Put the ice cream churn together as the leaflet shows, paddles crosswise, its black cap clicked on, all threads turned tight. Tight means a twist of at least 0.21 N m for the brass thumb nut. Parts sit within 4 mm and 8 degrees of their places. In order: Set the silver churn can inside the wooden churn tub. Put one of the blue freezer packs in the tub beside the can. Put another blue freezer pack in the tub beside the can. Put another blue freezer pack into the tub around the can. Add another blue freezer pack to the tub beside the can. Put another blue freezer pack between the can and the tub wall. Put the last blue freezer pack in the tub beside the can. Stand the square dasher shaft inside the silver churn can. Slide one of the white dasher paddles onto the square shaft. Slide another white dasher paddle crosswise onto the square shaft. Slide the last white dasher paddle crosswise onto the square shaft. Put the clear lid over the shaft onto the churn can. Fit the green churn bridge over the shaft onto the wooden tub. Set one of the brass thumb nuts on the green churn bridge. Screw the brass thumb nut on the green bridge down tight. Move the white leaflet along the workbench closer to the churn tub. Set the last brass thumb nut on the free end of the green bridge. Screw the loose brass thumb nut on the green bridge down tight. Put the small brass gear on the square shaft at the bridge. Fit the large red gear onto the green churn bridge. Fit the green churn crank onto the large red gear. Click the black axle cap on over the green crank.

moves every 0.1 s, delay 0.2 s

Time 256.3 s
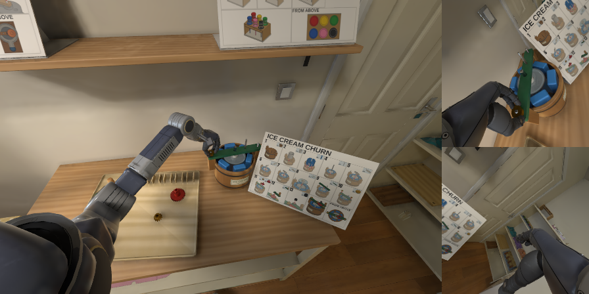C543 R620579281539591516553464577096t515488623i521606624m504606625r487607622l472604602e616572186 L490638387499600499432499427020t517471624i524437625m506436624r490457556l478458551e428608309

L498499500500507500500
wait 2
Lt496476492i498512496m500509497
Lt496492498i500504499m500503499
Lt500501500i500499500m500499500
Lt499502500i500498500m500498500
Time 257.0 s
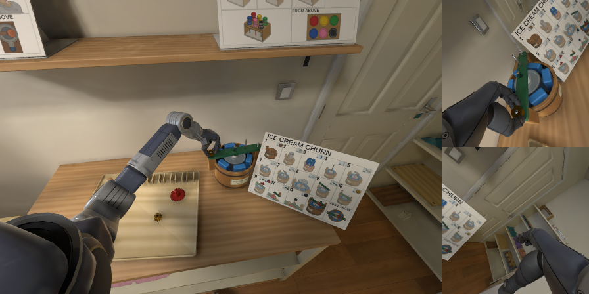C543 R620579281539591516553464577096t515488623i521606624m504606625r487607622l472604602e616572186 L490638387499600500424499435020t518471624i523437625m506436624r490457556l478458551e428607310

Lt498503500i500497500m500496500
Lt498504500i500496500m500496500
Lt497508499i500492500m500492500r500502503l500501503
Lt497506500r500503504
Lr500502506l501502506
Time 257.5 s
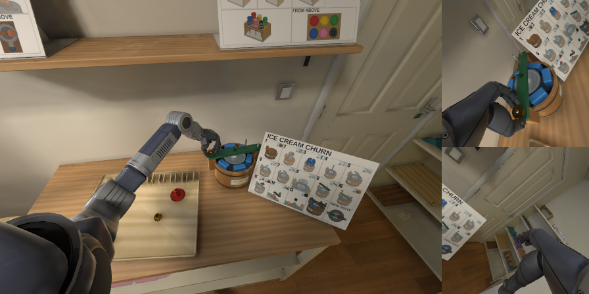C543 R620579281539591516553464577096t515488623i521606624m504606625r487607622l472604602e616572185 L490638387499600500424499436028t518475624i524433625m506432625r490457556l478458551e428607310

Ll500501503
Lt499499500m500500501
Lr500500502l500500502
Lr500500502
Lr500500502
Lr500500502l501500502
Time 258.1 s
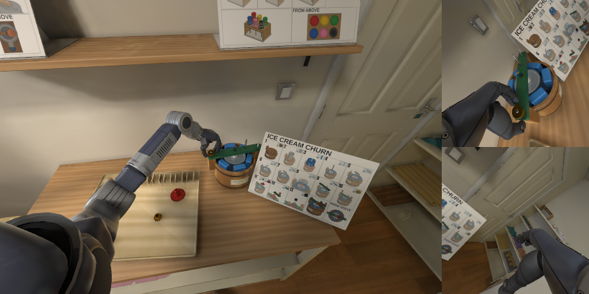C543 R620579281539591516553464577096t515488623i521606624m504606625r487607622l472604602e616572185 L490638387499600500423499436040t515481624i524426625m506426625r490460564l478461557e428607310

L500498499
L500494499
L499487499e497493505
L499477499e496489507
L499469499e497486509
L499465499e498484511
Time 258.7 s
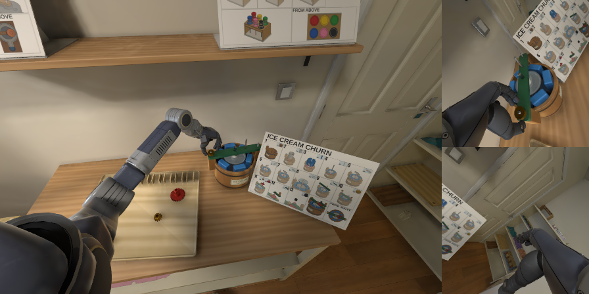C543 R620579281539591516553464577096t515488623i521606624m504606625r487607622l472604602e616572185 L490634387499600500423499436040t515481624i524426625m506426626r490460566l479461559e427606311

L500467499e499484511
L500474499
L499483499
L499491499
hold
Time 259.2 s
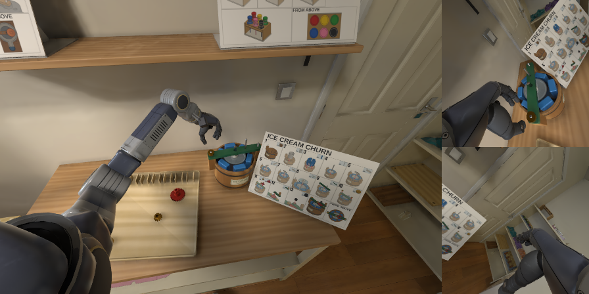C543 R620579281539591516553464577096t515488623i521606624m504606625r487607622l472604602e616572185 L490617387499600500423499436040t515481624i524426625m506426626r490460566l479461559e426598316

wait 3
L499500499
hold
L499500499
L499500499
hold
hold
B501497501
B504490505
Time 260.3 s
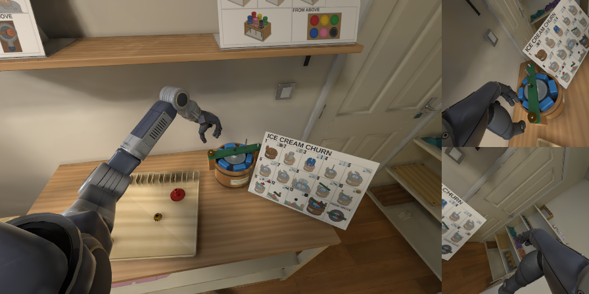C543 R620579281539591516553464577096t515488623i521606624m504606625r487607622l472604602e616572185 L490617387499600500423499436040t515481624i524426625m506426626r490460566l479461559e426597317

B508479510
B512468514
B516459518
B520452522
B522447525
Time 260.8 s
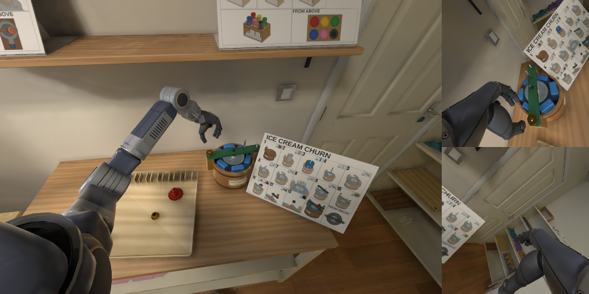C543 R620578281539591516552464577096t515488623i521606624m504606625r487607622l472604602e618572186 L491617387500600500423500436040t515481624i524426625m506426626r490460566l479461559e429597317

B523444526
B523443526
B523444526
B521447524
B519453522
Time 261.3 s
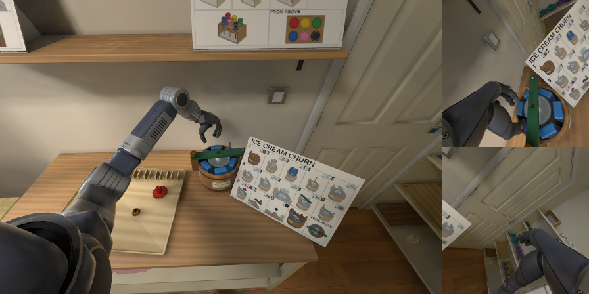C543 R620579281539591516553464577096t515488623i521606624m504606625r487607622l472604602e616572186 L490617387499600500423499436040t515481624i524426625m506426626r490460566l479461559e426597317

B516460518
B512469514
B508479510
B504490505
hold
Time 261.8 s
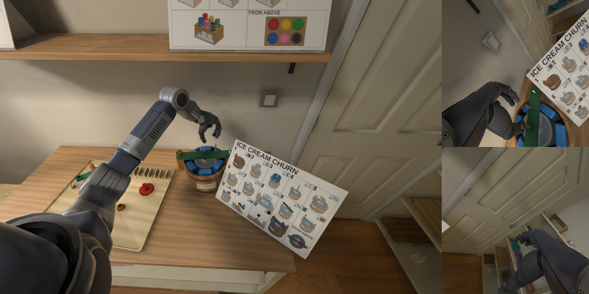C543 R619580281538591516553464577096t515488623i521606624m504606625r487607622l472604602e614572185 L489617387499600500423499436040t515481624i524426625m506426626r490460566l479461559e424597316

hold
hold
hold
hold
hold
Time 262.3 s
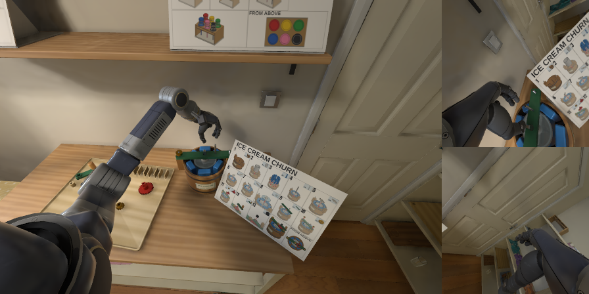C543 R620579281539591516552464577096t515488623i521606624m504606625r487607622l472604602e617572185 L490616387500600500423499436040t515481624i524426625m506426626r490460566l479461559e427597317

hold
hold
hold
Rt500501501i500499501m500498500r500498500l500499501 L492500496500499500500
Rt500510501i500490501m500490500r500490500l500493504 L485502494500497500500t500502500i500498500m500498500
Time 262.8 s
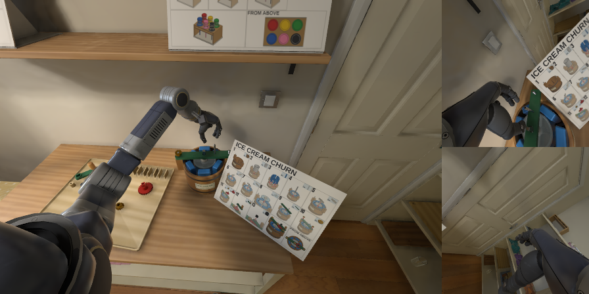C543 R620579281539591516553464577096t515488623i521606624m504606625r487607622l472604602e616572185 L490616387499600500423499436040t515481624i524426625m506426626r490460566l479461559e426597317

Rt500512501i500487501m500488500r500488500l500492504 L474506489500495500500
Rt500515501i500487500m500488500r500488500l501492504 L463511485500494500500
Rt500513500i500488500m500488500r500488500l501492503 L456514482500493500500
Rt500512500i500488500m500488500r500488500l500492503 L453516481500492500500
Rt500512500i500488500m500488500r500488500l500491502 L453516481500492500500e482518466
